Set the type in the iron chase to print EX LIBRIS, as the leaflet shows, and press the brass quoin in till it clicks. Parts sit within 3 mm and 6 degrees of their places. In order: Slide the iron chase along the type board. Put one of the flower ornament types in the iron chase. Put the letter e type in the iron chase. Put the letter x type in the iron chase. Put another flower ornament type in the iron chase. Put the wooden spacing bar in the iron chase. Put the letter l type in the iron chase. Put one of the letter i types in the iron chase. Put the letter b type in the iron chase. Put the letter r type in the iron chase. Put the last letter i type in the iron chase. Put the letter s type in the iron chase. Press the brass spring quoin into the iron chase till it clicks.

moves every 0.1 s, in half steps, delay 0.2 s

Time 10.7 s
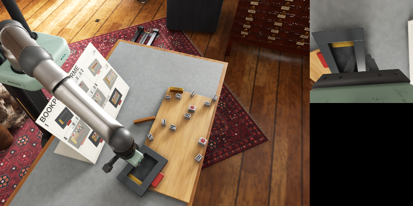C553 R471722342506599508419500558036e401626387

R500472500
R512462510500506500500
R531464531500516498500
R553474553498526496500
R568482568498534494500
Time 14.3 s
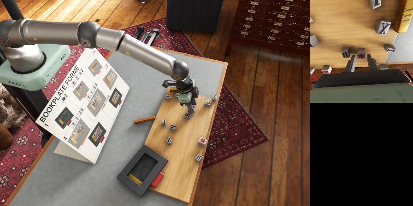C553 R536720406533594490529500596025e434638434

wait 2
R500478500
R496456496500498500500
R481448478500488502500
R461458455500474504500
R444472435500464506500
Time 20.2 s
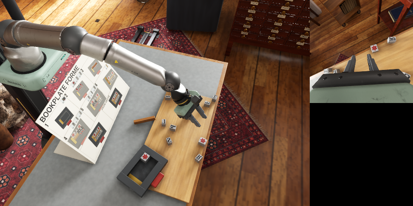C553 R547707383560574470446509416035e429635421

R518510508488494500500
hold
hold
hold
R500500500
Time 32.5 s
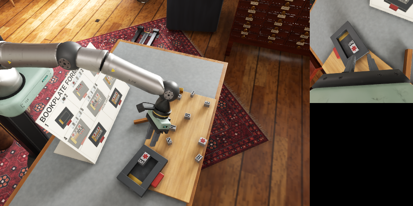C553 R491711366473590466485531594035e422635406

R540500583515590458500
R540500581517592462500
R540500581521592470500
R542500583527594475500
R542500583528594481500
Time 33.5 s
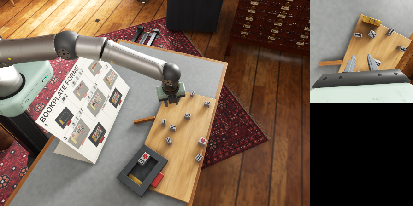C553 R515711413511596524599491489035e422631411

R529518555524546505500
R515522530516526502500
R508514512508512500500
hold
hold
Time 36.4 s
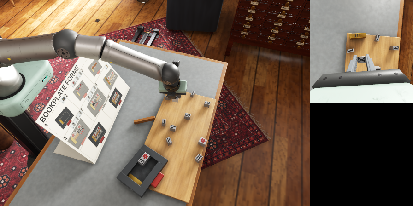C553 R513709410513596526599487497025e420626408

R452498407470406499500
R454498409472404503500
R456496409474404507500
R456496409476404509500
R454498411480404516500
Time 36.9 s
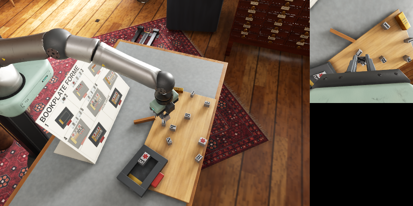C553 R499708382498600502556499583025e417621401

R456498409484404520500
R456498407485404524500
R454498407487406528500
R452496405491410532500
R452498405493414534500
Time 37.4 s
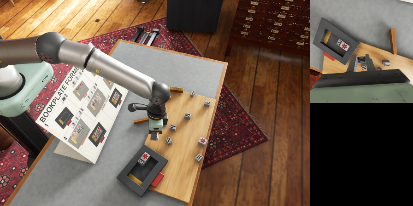C553 R487708357484597481468514594025e415620394

R456502409495426532500
R462506421497440528500
R473516445498458520500
R485520470500476512500
R494514488500488506500
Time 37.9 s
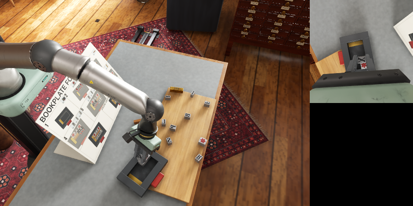C553 R477709337476591467422502563025e413622387

hold
hold
hold
hold
R500510500
R498524502
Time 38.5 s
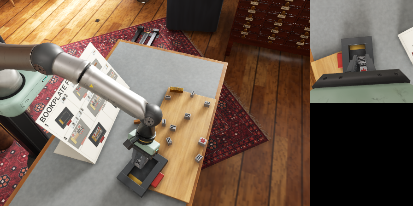C553 R476711336475591466419500558025e413623386

R498530502
R500528502
R500520502
R498510506
hold
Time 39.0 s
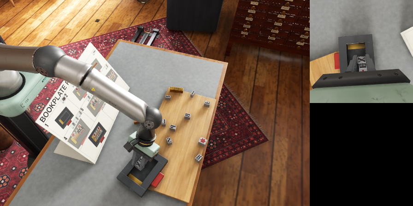C553 R476718336475591466419500558025e414626386

hold
hold
R500500500500500500510
R500500500500500500503
hold
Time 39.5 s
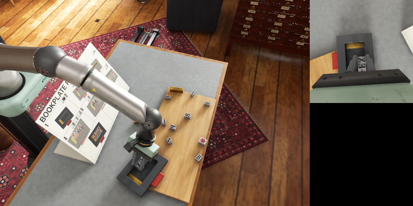C553 R476718337475591466419500558035e414626386

hold
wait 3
R500486500
R504474502500498498500
R524470511494488496500
R548476519488474496507
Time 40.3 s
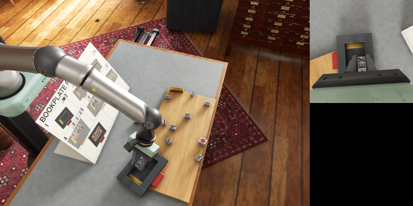C553 R476715337476591465418501558028e414624386

R571484530482458494500
R587490534478446489500
R593494538476438489500
R595496538474434491500
R593498538472430491500
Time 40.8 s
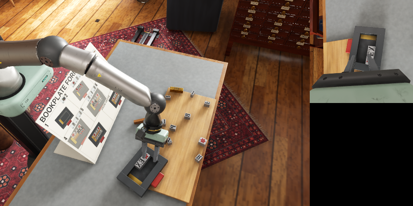C553 R496711344501584446403514519035e417622398

R595498538472426493500
R595498538472426495500
R595498538472426495500
R595498538474428497500
R591500538474432499500
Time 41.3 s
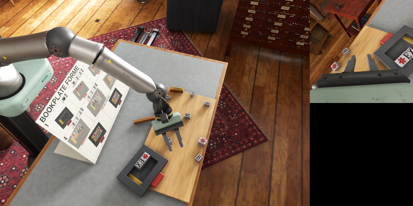C553 R521710355545568442414514450035e419624408

R585504532476442497500
R575510530482452498500
R552516519488468500500
R528518507492482500500
R514512504
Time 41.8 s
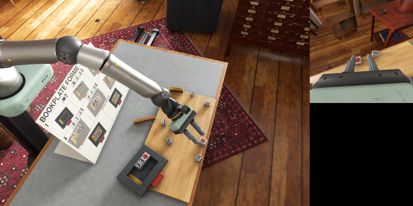C553 R541712363569558457446502416035e422637405

R504506500
hold
hold
hold
R500510498500498500500
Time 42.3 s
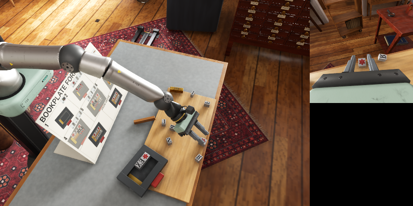C553 R544714364571557460451500413035e422640405

R500520498
R500524498
R500518500
R500510500
R502504500
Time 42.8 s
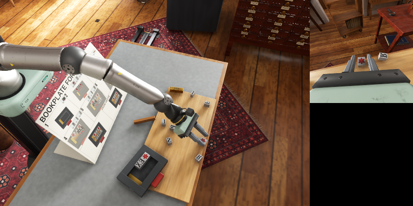C553 R543718363572557460452500412035e423644405

R500502500
hold
hold
R500500500500500500485
hold
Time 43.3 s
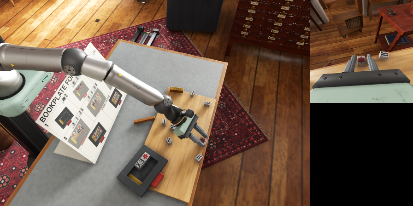C553 R544719363572557460452500412035e423644405

hold
hold
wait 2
R500492500
R500482500504502498500
R498466498526514491500
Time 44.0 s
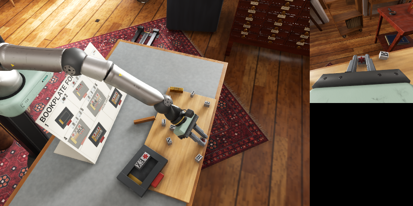C553 R544718363572557460451500413025e423644405

R492452496550528485500
R480444492573540480500
R468442487587548478500
R456452481593554480500
R451466479594558482500
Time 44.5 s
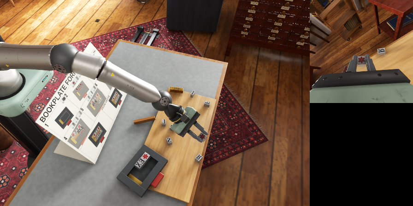C553 R540706362571565471433547443025e418629394

R447480479592560486500
R447488479592560490500
R447494477594562494500
R447498477592564500500
R447500477592564504500
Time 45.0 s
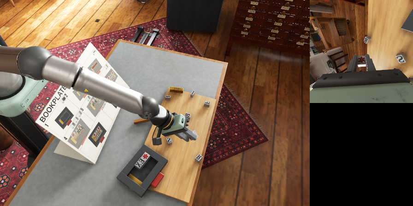C553 R525701355568573492435565539025e405618373

R449500479590564508500
R449502477590566512500
R451500479590566516500
R449500479588566520500
R449500479587566524500
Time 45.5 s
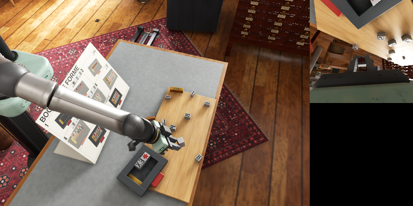C553 R510701349563576517486490599025e394618359

R449500477585566530500
R449502475583564534500
R449500477583564538500
R447502477581564542500
R447502477579562544500
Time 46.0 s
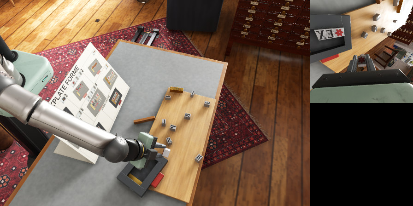C553 R497701343558573537546433558025e387620352

R445504477579560548500
R441508475577558554500
R443512475575554556500
R445520477569550556500
R453530479563544554500e491548478
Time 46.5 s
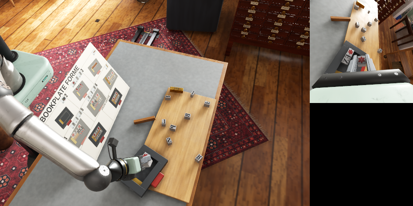C553 R480703336551563559586463465025e384624347

R470532487545532539500e496546482
R486532494527520525500
R496518500512508512500
hold
hold
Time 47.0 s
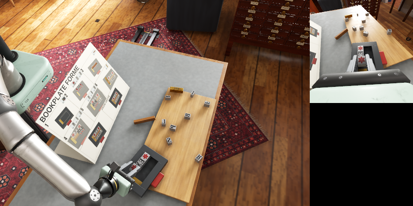C553 R474710334548557567581500442025e383634344

hold
hold
R500512500
R500524500
R500530500
R500528502
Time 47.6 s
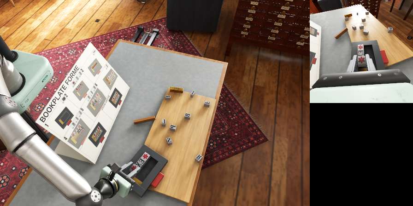C553 R474712334548557566581500442025e384636344

R498520504
R498510506
hold
hold
hold
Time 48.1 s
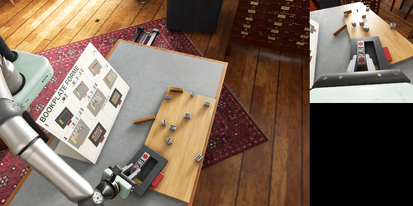C553 R474717335548558566581500442025e384638344

R500500500500500500510
R500500500500500500503
hold
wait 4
R500486500
R500474504498498500500
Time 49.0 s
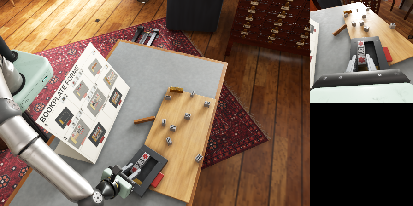C553 R474717334548558566581500442028e384638344

R503472524488496500500
R507480550476492499540
R508486574462484499540
R508494588452478499540
R510500596446474501540
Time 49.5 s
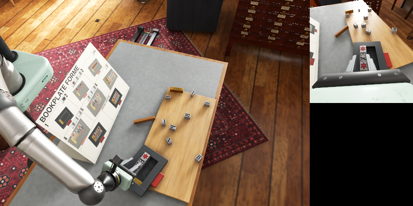C553 R475711344544568559585490448067e385622349

R510502596444472505531
R512502598444470509500
R512504596444468511500
R510506596448466513500
R510506594452468513500
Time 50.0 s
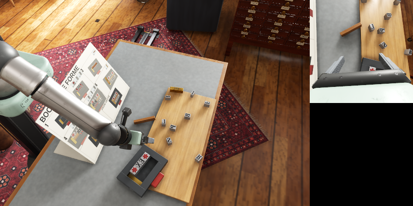C553 R478712371528592526596475484107e396600377

R510512584458472513500
R508518572468478513500
R507524546478486509500
R503526522488492506500
R500518506
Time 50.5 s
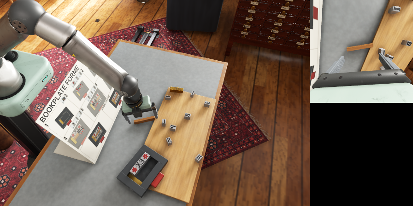C553 R481716392515599498598486514107e406597407

hold
hold
hold
hold
R498510500
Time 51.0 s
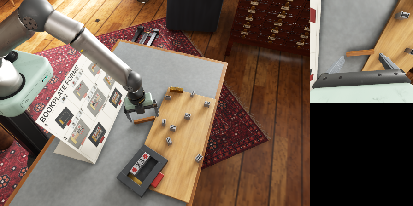C553 R481718392514599496598487516107e407599409

R498522498500498500500
R500524498
R500518500
R500510502
R500506500
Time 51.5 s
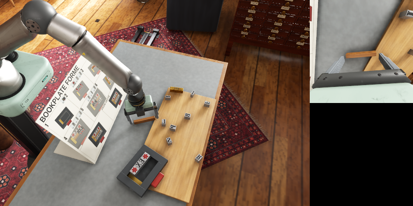C553 R480723392514599496598487517107e409601408

hold
hold
R500500500500500500485
hold
hold
